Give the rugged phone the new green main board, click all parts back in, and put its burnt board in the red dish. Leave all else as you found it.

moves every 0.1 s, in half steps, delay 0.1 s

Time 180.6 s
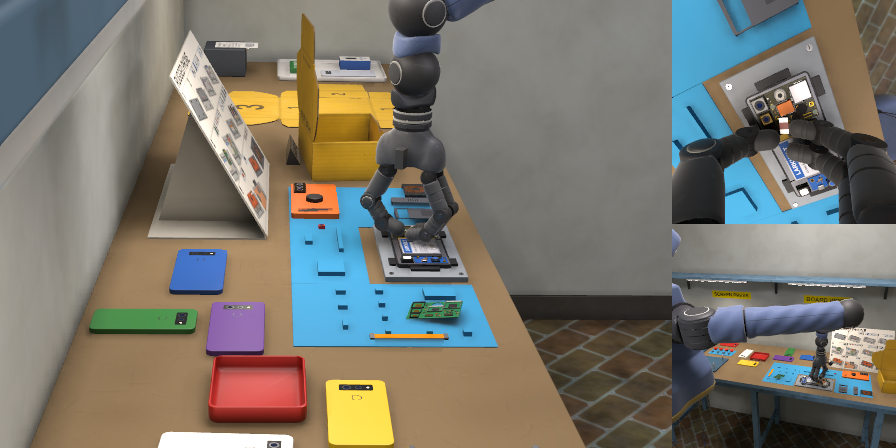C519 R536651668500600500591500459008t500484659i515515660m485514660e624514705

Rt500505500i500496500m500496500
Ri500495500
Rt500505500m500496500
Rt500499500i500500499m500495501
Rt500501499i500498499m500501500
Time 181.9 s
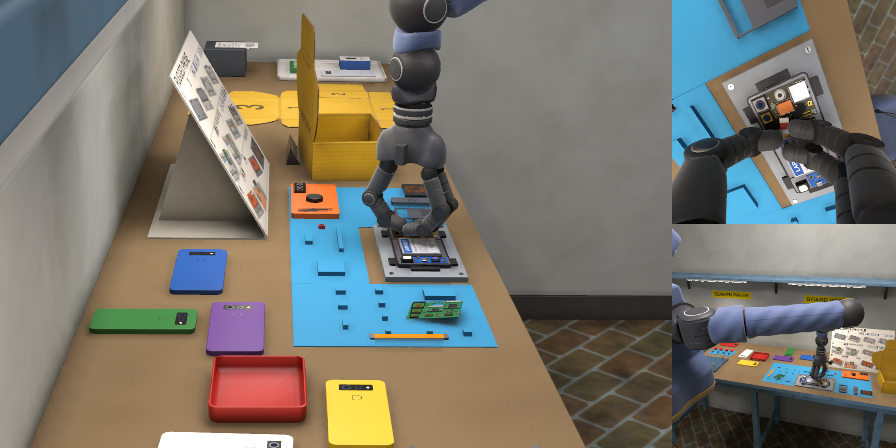C519 R536649668500600500591500459001t500487659i515513661m485508658e625513706

R502488498
hold
hold
hold
R498492500
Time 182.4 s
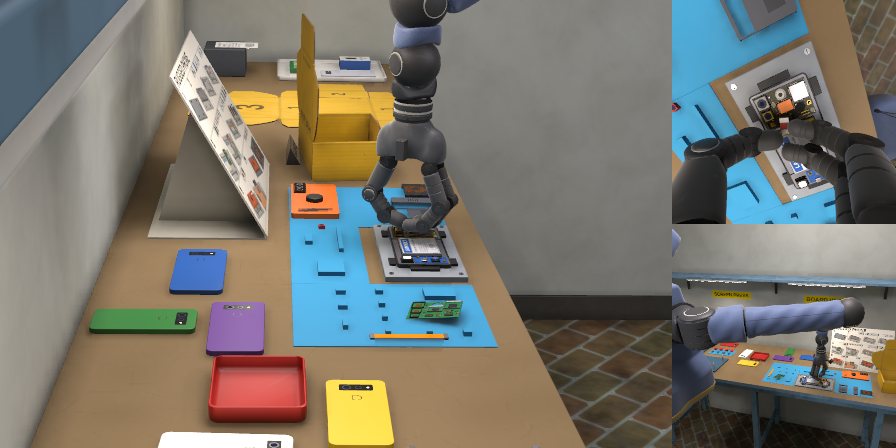C519 R536647668500600500591500459001t500487659i515513661m485508658e625512706

R493486505500498500500
R482482517500494500500e489490493
R470484530500488500500e482490488
R452490549500484502500e473498484
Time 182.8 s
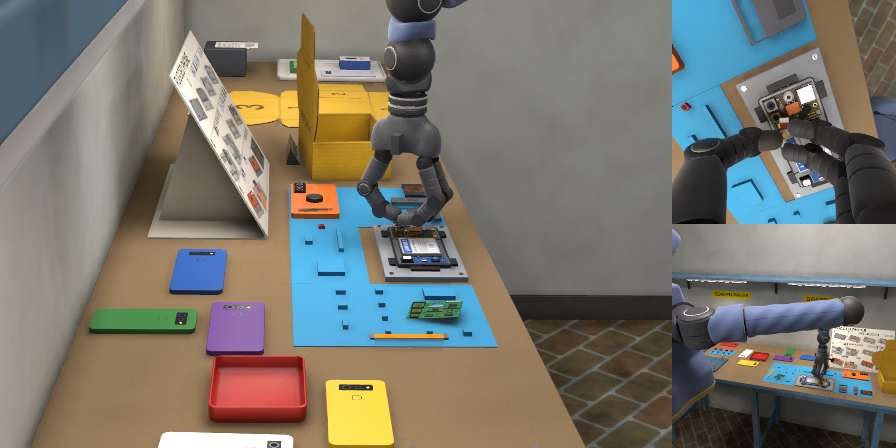C519 R532645672500600500593499464001t500487659i515513661m485508658e623510705

R440496561502480502500e465502479
R429494569502478502500
R429500571500478500500
R436514563500478500500
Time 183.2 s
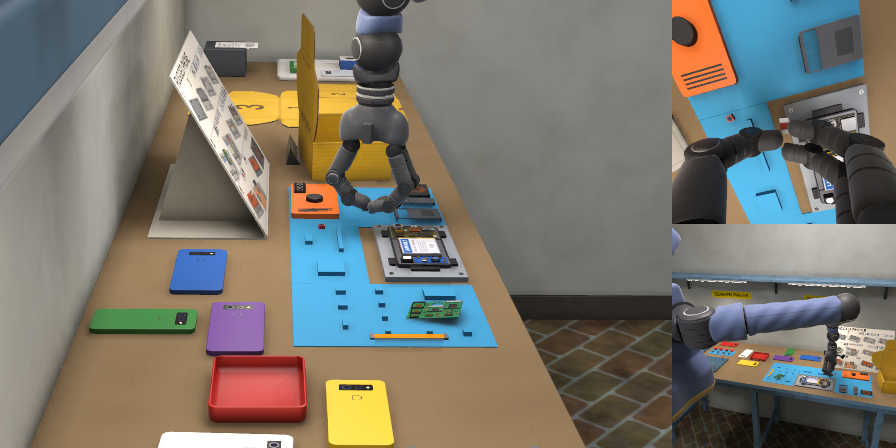C519 R518645686501600499598499478001t500487659i515513661m485508658e615510699

R450530549502478502500
R472538530502480502500
R490534512502486502500
R500526500502492502500e491538495
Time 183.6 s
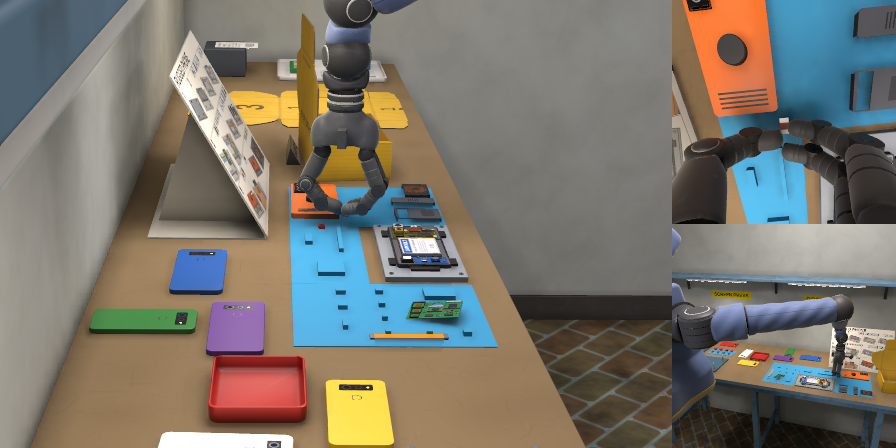C519 R510653694501600499600499492001t500487659i515513661m485508658e607515694

R502514498e498536500
R504506499i500494497
R502502498
hold
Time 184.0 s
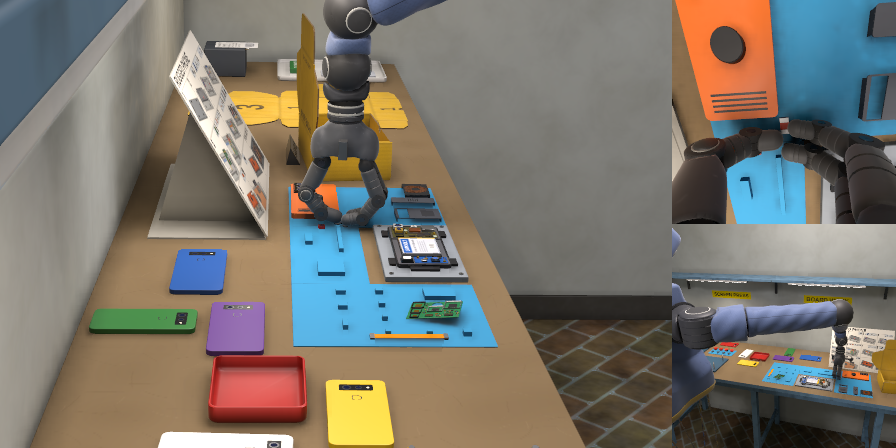C519 R510655694500600500600500493001t500487659i515513661m485508658e608518695

hold
hold
Rt500502499i500496498
R502500498t500501500i500498499
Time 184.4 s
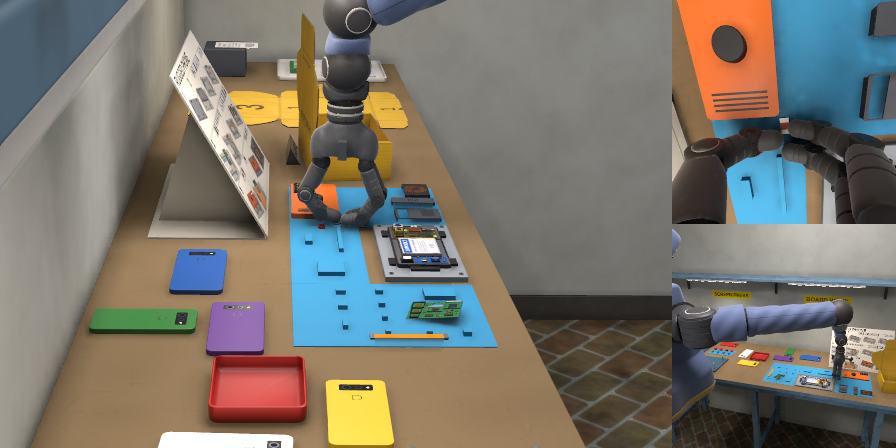C519 R510655694500600500600500493001t500487658i515513661m485508658e608518695

Rt500499500i500501500m500501500
Rt500497500i500502500m500503500
Rt500496500i500504500m500504500
Rt500496500i500505500m500504500
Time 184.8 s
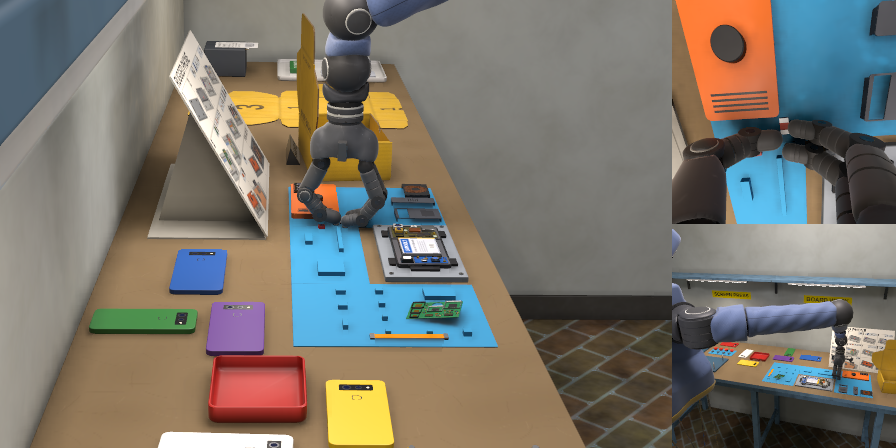C519 R510656694500600500600500493005t500485658i515514660m485510658e608519695

Ri500504501
Rt500498500i500503501
Rt500498500i500503501
Rt500499500
hold
R504494497t500501500i500502501
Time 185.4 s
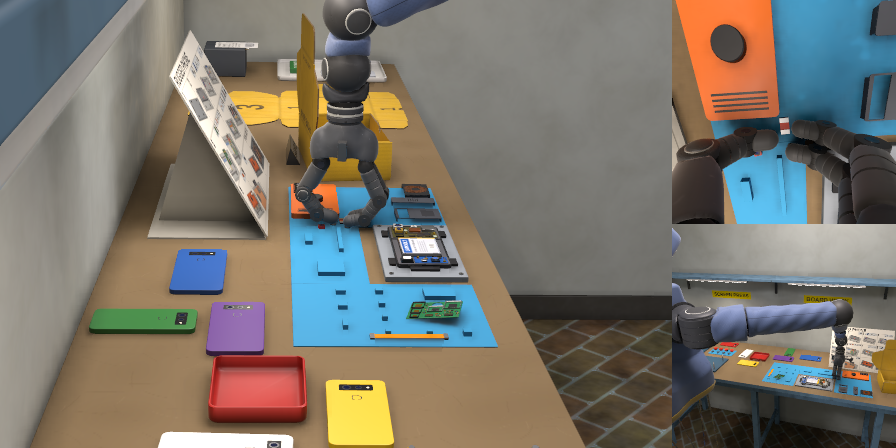C519 R510656694500600500600500493011t500482658i515518660m485513659e608519695

R504492497
R502488498i500501501
R500484498i500498500m500502501
R502482498i500497499m500503501
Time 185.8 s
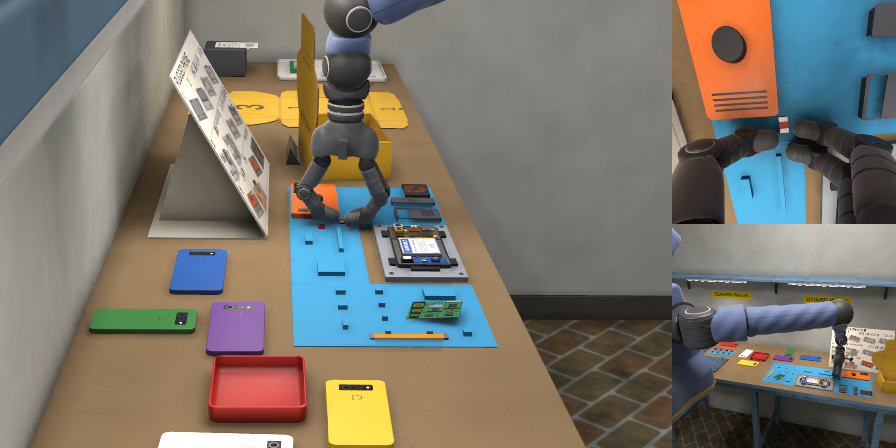C519 R510654694500600500600500493011t500483658i515519661m485513659e608518695

R502484498
R502488498m500502501
R502492498
R502494498i500499500
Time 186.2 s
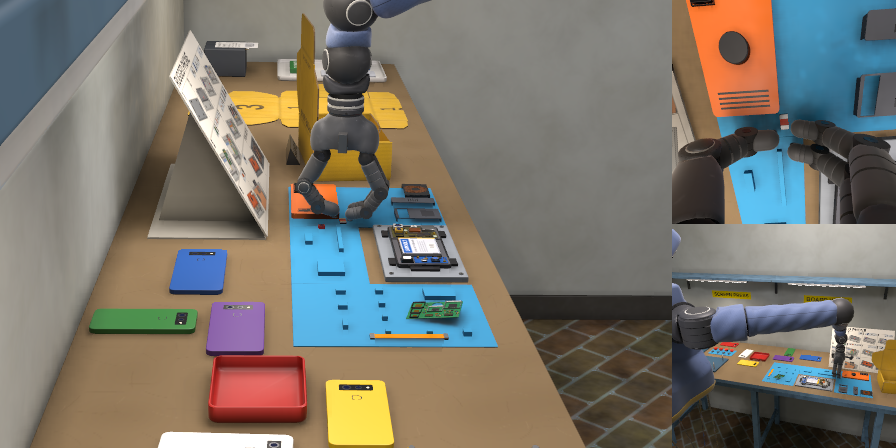C519 R510652694500600500600500493011t500483658i515517660m485516660e609517695

hold
hold
R502490498
R504482497
R511472492500494500500
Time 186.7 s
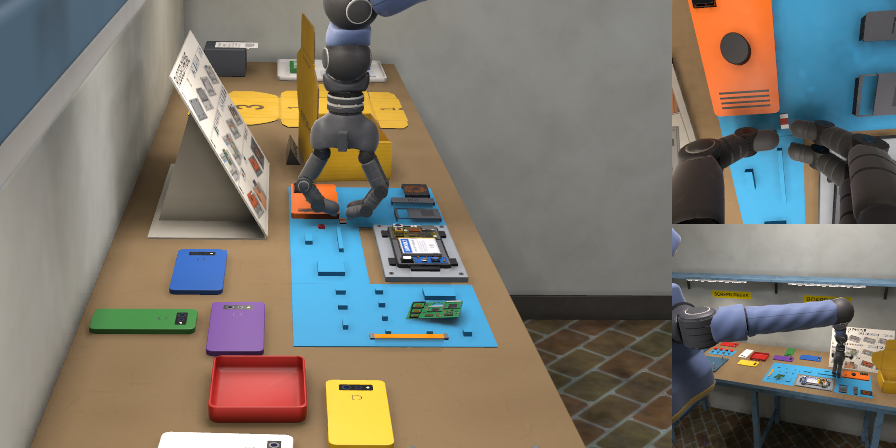C519 R510650694500600500600500493011t500483658i515516660m485516660e609516695

R522464487500486500500
R543466476500480500500
R562478465500476500500
R571488462500474500500
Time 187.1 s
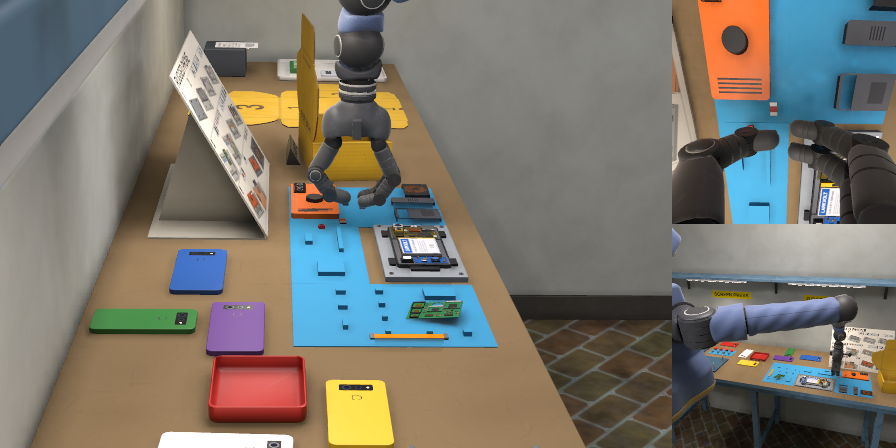C519 R519645689500600500600500507011t500483658i515516660m485516660e617511701

R567496462500476500500
R558500468500480500500e531492518
R545502474498484498500
R528506484498490498500
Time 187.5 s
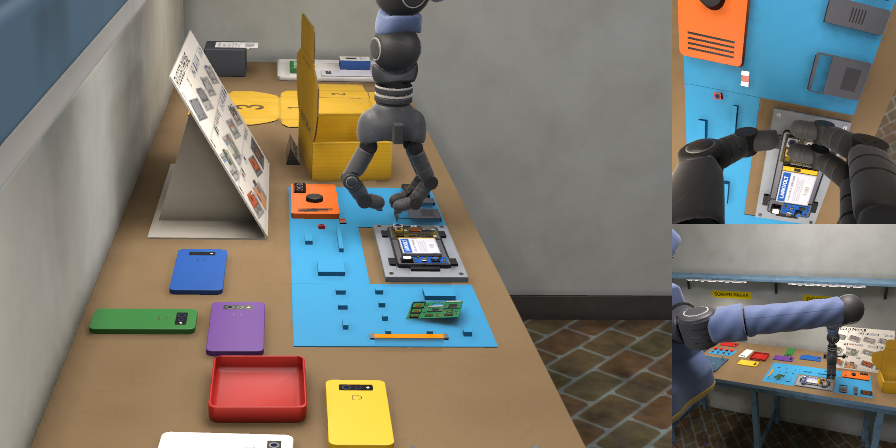C519 R531645683499600500598500522011t500483658i515516660m485516660e625509705

R513510492
R506510497
R502504498
R502500498
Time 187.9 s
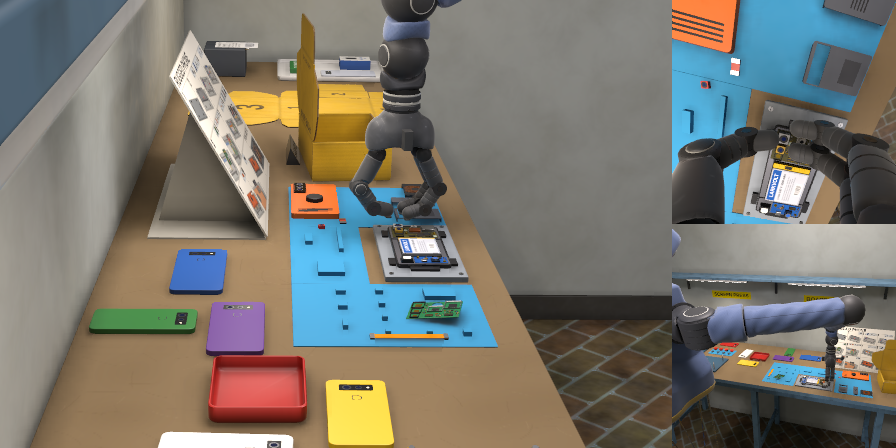C519 R532648682500600500597500524011t500483658i515516660m485516660e626510706

hold
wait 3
R502506498
R502512498
R502512498
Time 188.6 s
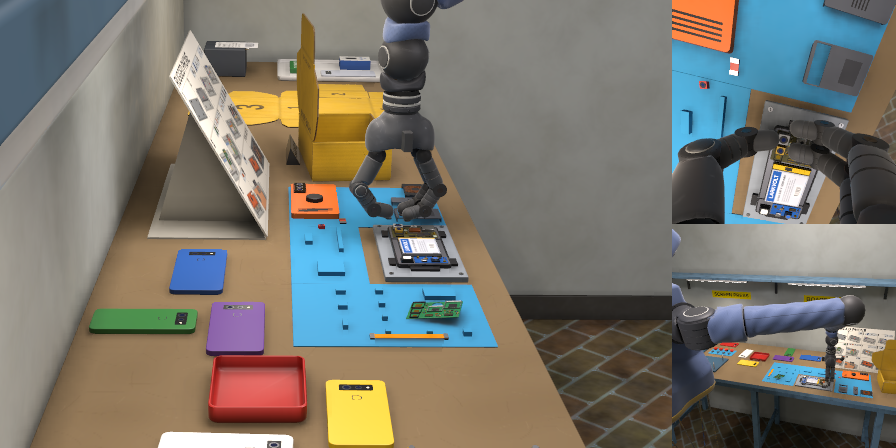C519 R532649682500600500597500524011t500483658i515516660m485516660e625511706

R502506498
hold
hold
hold
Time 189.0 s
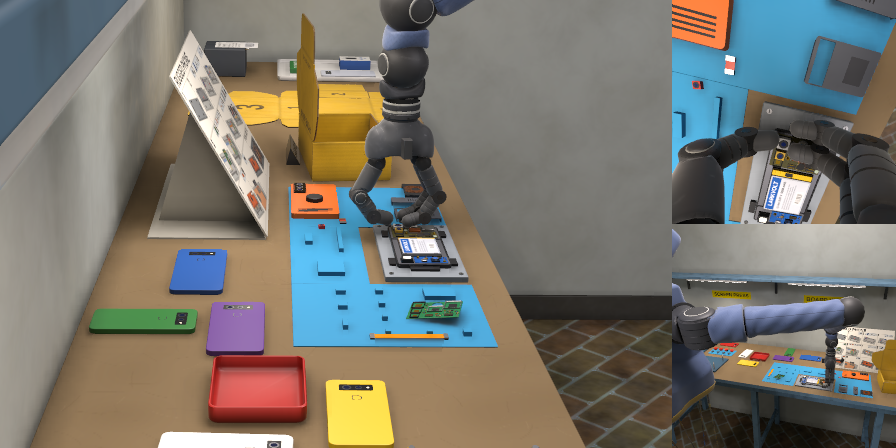C519 R532651682500600500597500524011t500483658i515516660m485516660e625511706

Rt500504500i500496500m500496500
Ri500495500m500495500
Rt500504500i500495500
Rt500499500i500495500m500500499
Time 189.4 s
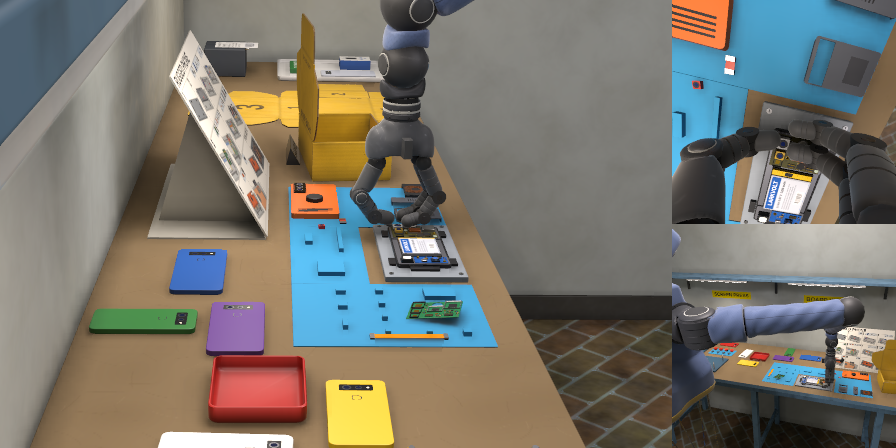C519 R532651682500600500597500524007t500485659i515513660m485515661e625511706

Ri500495500m500500499
Rt500502499i500500499m500498499
Rt500504498i500500499m500496499
Rt500505498i500500499
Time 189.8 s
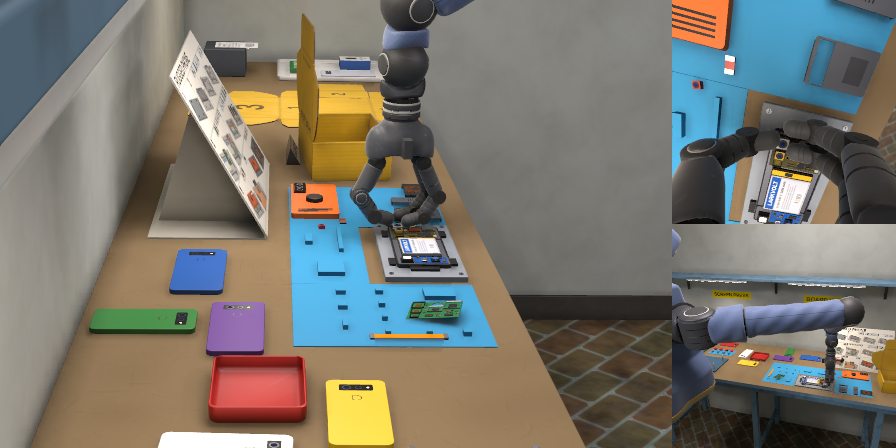C519 R532651682500600500597500524005t500484659i515509660m485514660e625511706

Ri500499499m500495498
R502494498
R502492498
R502488498
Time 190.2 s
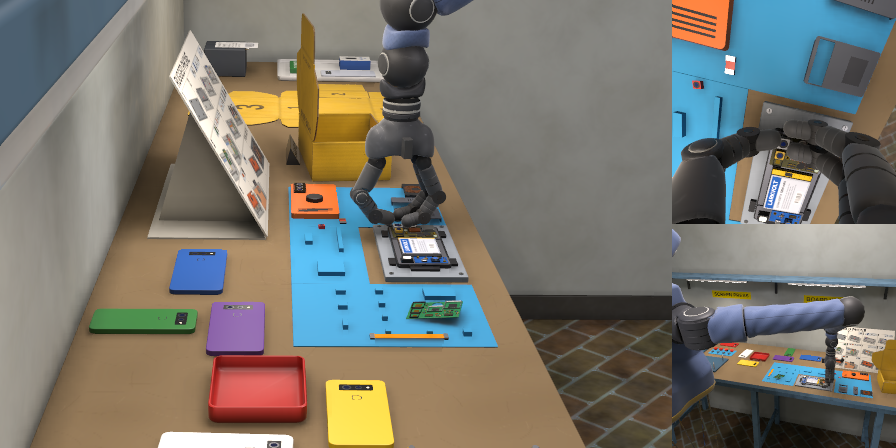C519 R532650682500600500597500524004t500485659i515509659m485515661e625511706

R502486498
R502484498
R502484498
R500488498
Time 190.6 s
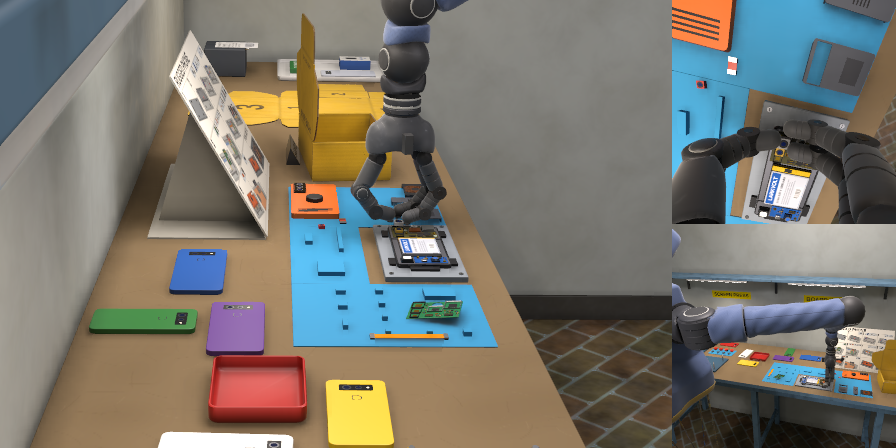C519 R532648682500600500597500523004t500485659i515509659m485515661e626510706

hold
hold
hold
R500492502
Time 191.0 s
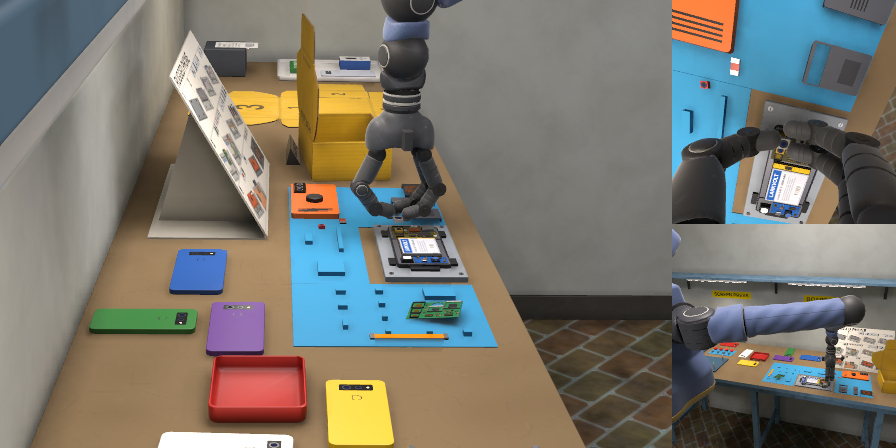C519 R532647682500600500597500524004t500485659i515509659m485515661e626510706

R497486508502506500500
R491484525502526500500
R484486543500550500500
R475490564500576500500e492520497
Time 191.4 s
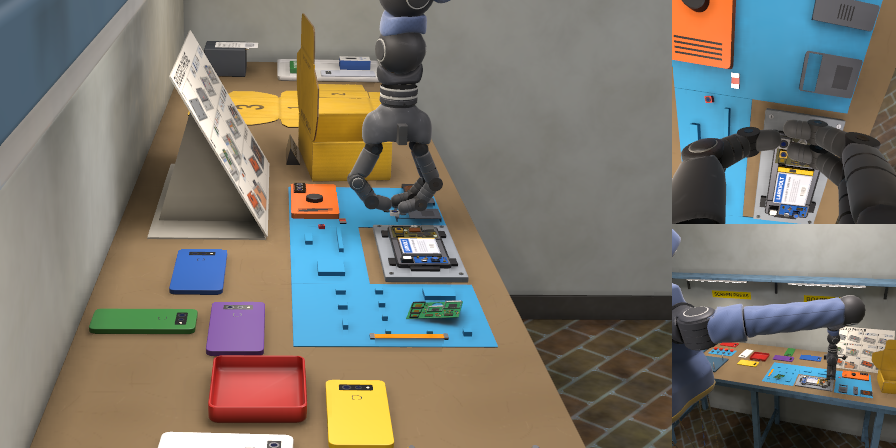C519 R530645687500600500600500505004t500485659i515509659m485515661e626510706

R467494579500594500500e485524492
R460494590500602500500e478532489
R463500594502600500500e472536486
R466510586502600500500
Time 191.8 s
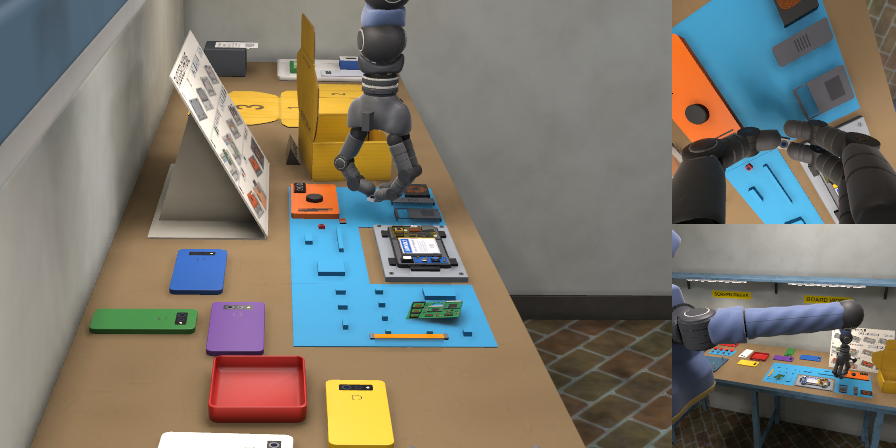C519 R522645707500600499578499438004t500485659i515509659m485515661e623515705

R475528568502598500500
R485536540502586500500
R494534517502566502500
R500526502502536502500
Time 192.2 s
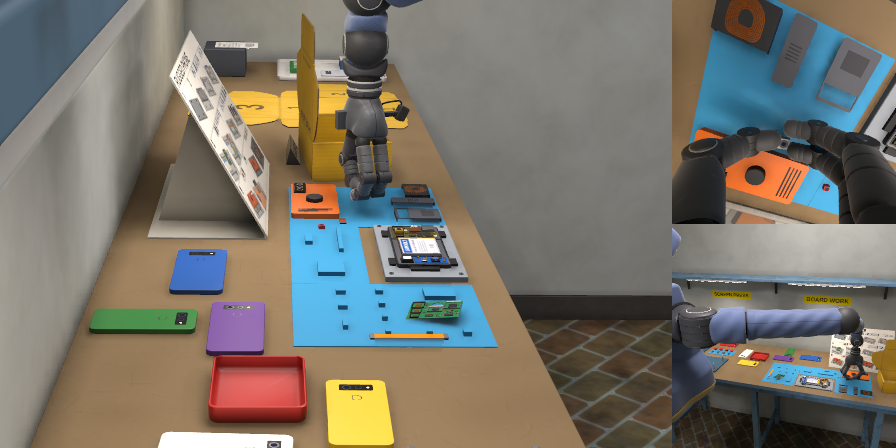C519 R518652717501600499528499404004t500485659i515509659m485515661e619525702

R502516498
R501506496t500503498m500494496
R499502496
R500498498
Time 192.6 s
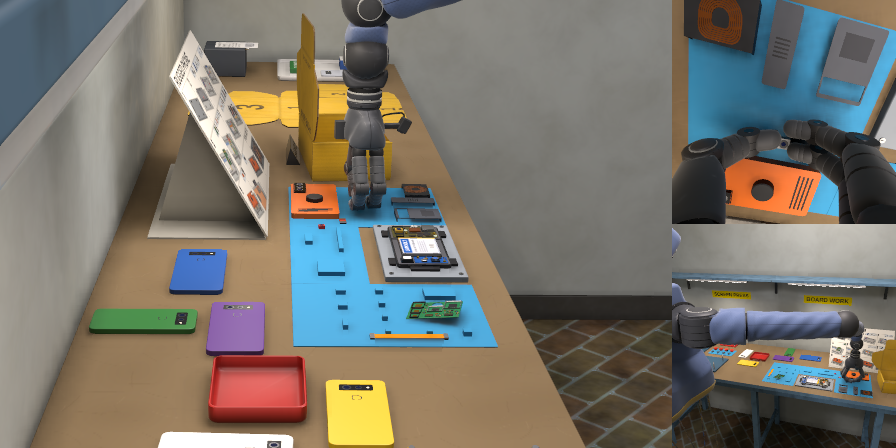C519 R518655717500600500523500403004t500485659i515509659m485515661e619527702

hold
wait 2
Rt500502499m500497499
R502494498t500500499m500499500
R502488498t500498500i500502500m500502500
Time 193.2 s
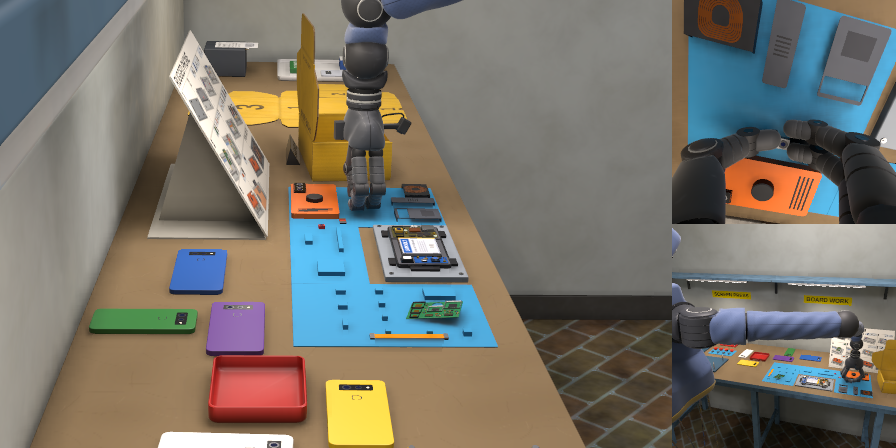C519 R518655717500600500523500403004t500485659i515509659m485515660e618527702

R501480496500502500500t500497500i500503500m500503500
R505468491500506500500i500504500
R508458483500508500500i500506501m500501500
R515456462500512500500
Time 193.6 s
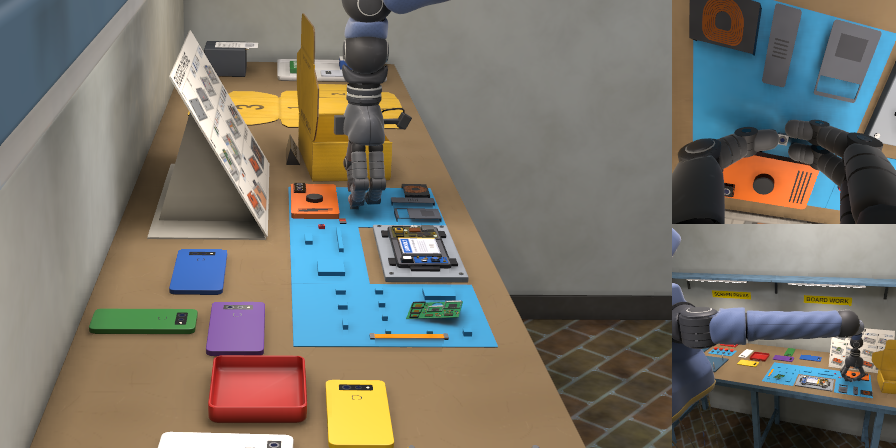C519 R518651716500600500520500402010t500482659i515512659m485517660e621524703

R522462440500516500500e516484512
R525476422500518498500i500502501
R528490413500518498500
R532498409500518498500
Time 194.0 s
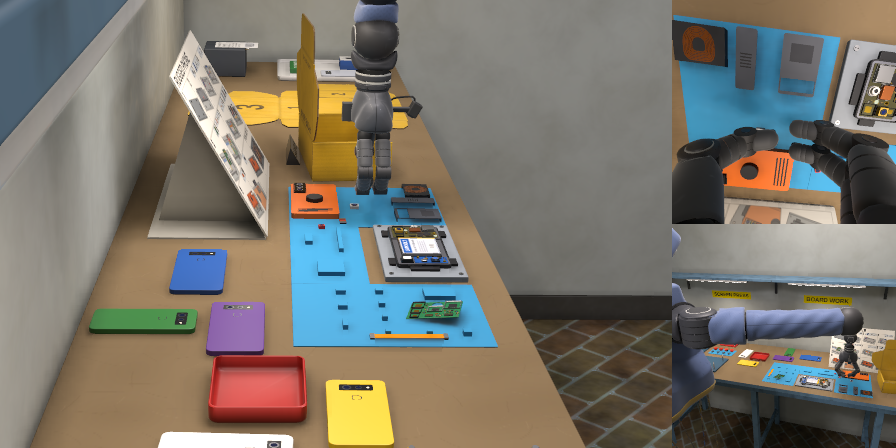C519 R522644703500600500509500400012t500482659i515516660m485517660e626521706

R532498409500516500500
R530498411498516500500
R527498419498516498500e498506498
R523500434498516498500
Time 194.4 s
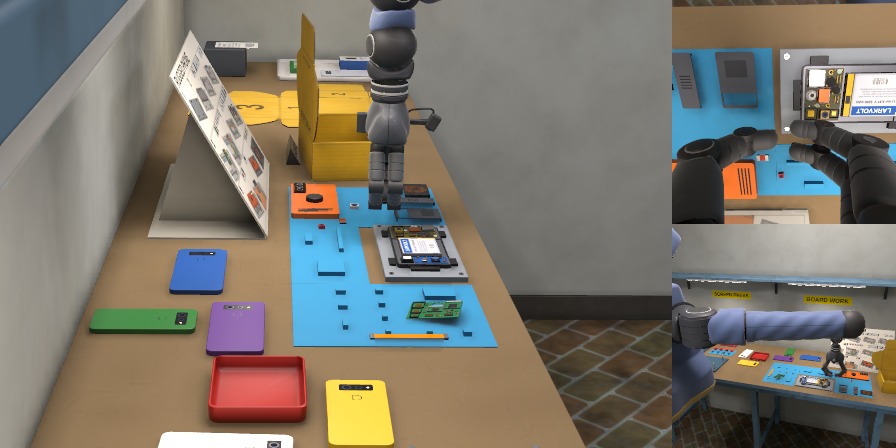C519 R528645684499600501496501400013t500482659i515516660m485517660e628523708

R517502447498512500500
R512510468
R506510485
R503508495500500498500
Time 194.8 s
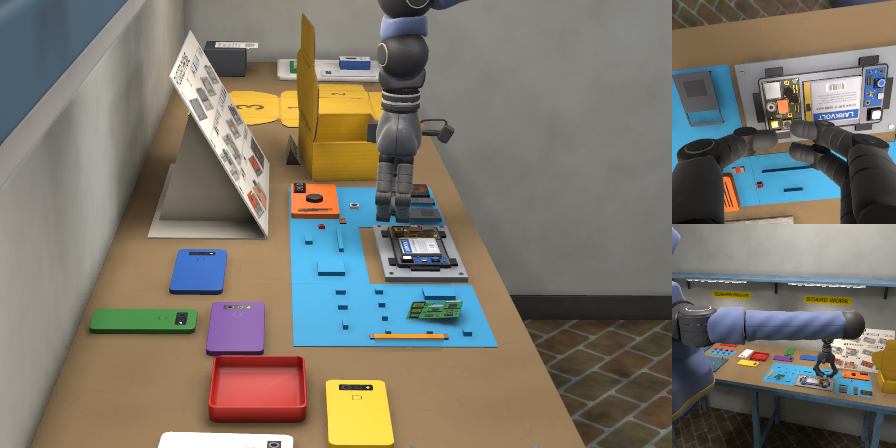C519 R531646675499600500489500401013t500482659i515516660m485517660e628524708

R502504498
hold
hold
hold
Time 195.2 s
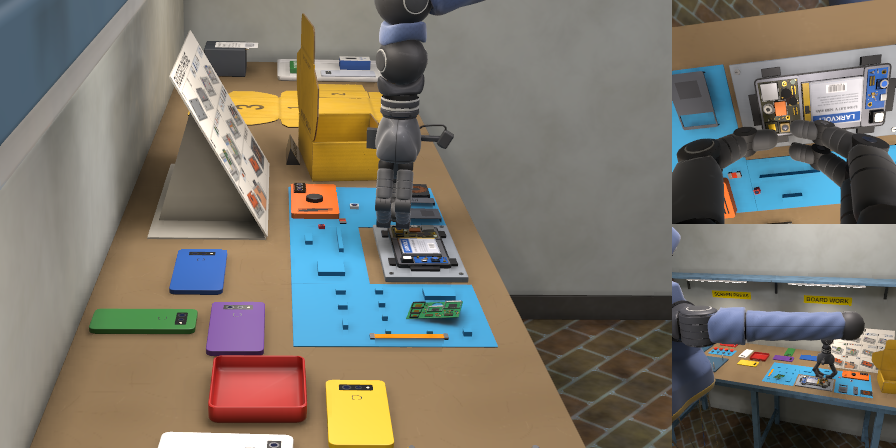C519 R531648675500600500489500401013t500482659i515516660m485517660e628525707

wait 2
R500506498t500502499i500499499m500499499
R499512496t500504498i500497499m500497499
R501512496t500502499i500499499m500499499
R502506498t500502499i500498499m500498499
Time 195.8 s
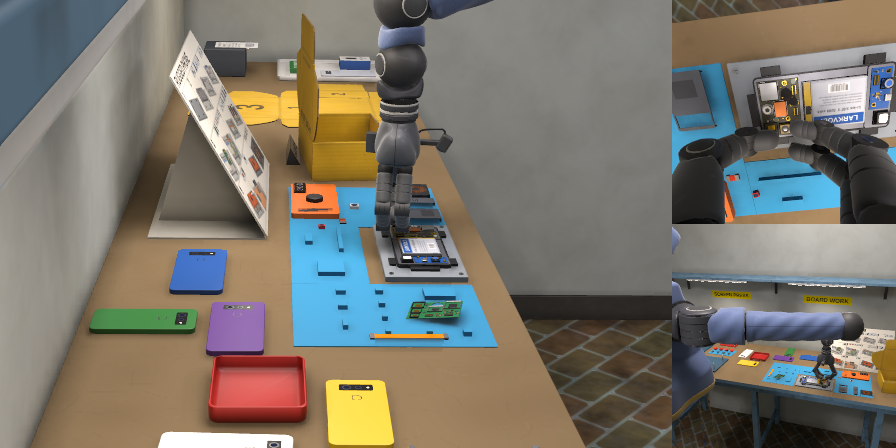C519 R531650675500600500489500401008t500484658i515515659m485515660e627526707

Rt500499501i500500501m500500501
hold
Rm500500501
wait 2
Rt500505500i500495500m500495500
hold
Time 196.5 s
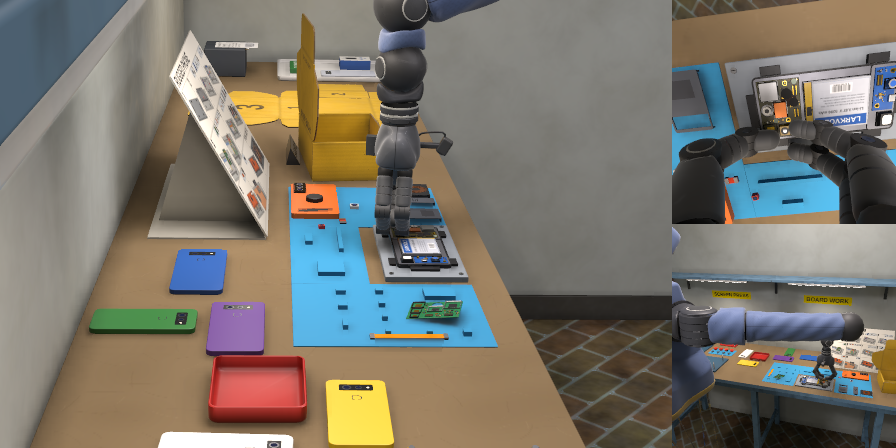C519 R531651675500600500489500401009t500484659i515515660m485515660e627526707

Rt500505500i500495500m500495500
Rt500499500i500500499m500495500
Rt500501498i500497498m500499499
Rt500503497i500495497m500499498
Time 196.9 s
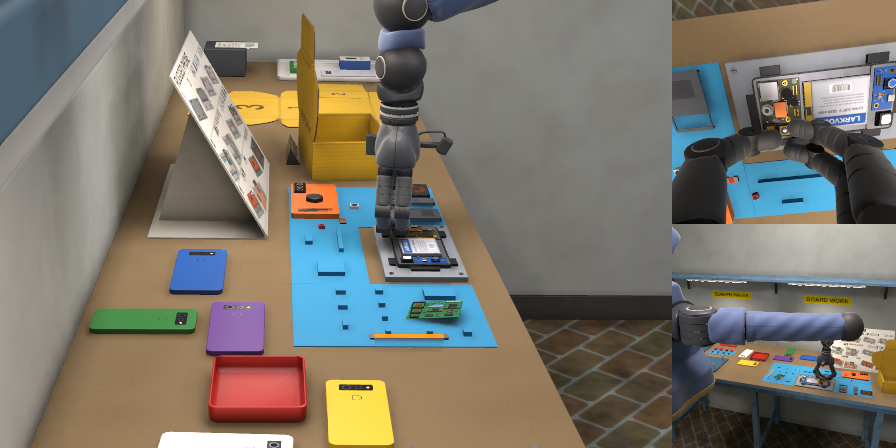C519 R531651675500600500489500401002t500486659i515513661m485509660e627526707

R502496498
R502492498t500504498m500499499
R502490498
R502486498
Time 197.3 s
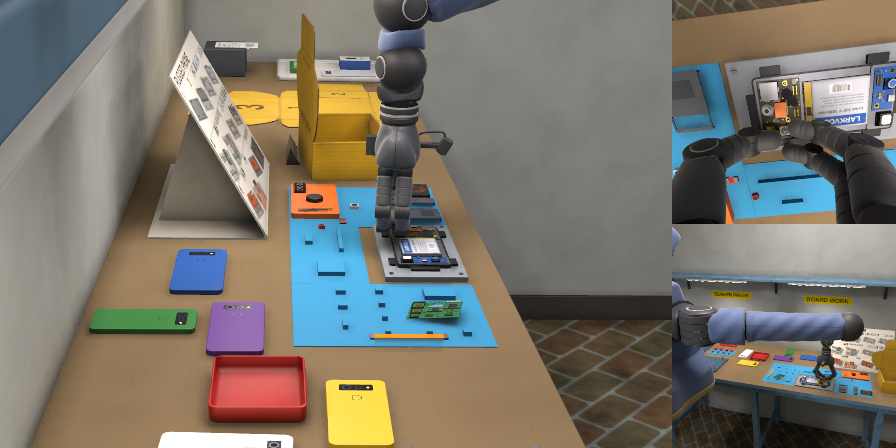C519 R531650675500600500489500401002t500486658i515513661m485508659e627526707

R502486498
R502484498
R502486498
hold
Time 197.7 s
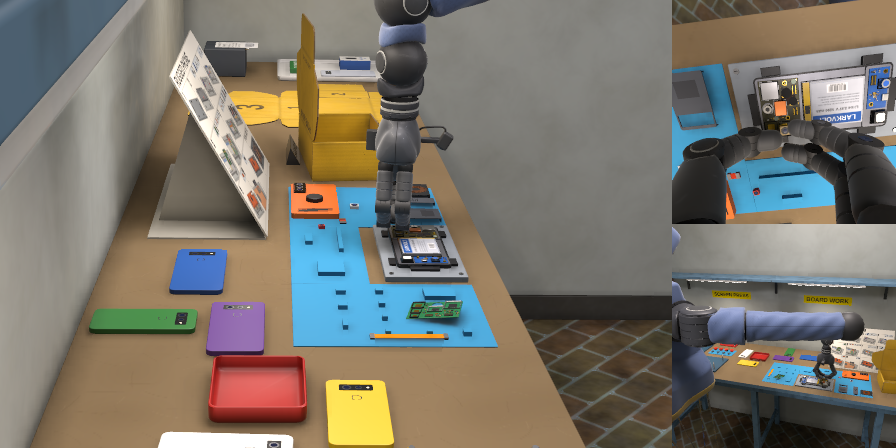C519 R531648675500600500489500401002t500487658i515513661m485508658e628525707

hold
hold
R500492502
R499486508
R497484521
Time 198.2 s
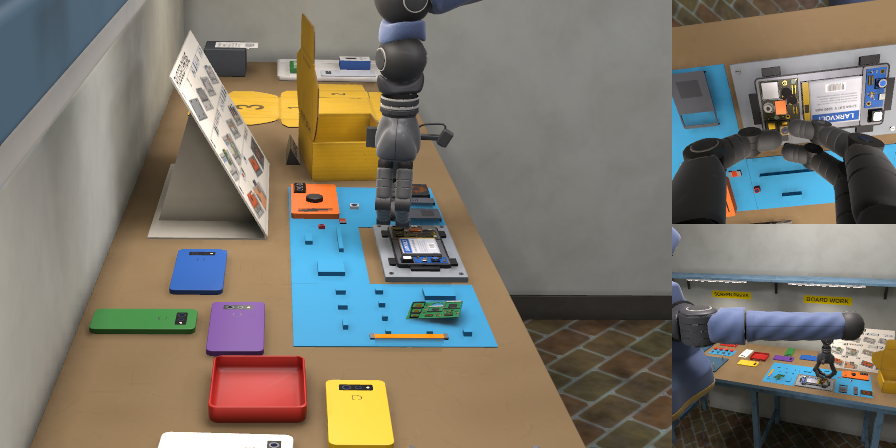C519 R531647676500600500489500401002t500487658i515513661m485508658e628524707

R493486537e502490502
R490488558e496482501
R486492573e495484497
R481494581
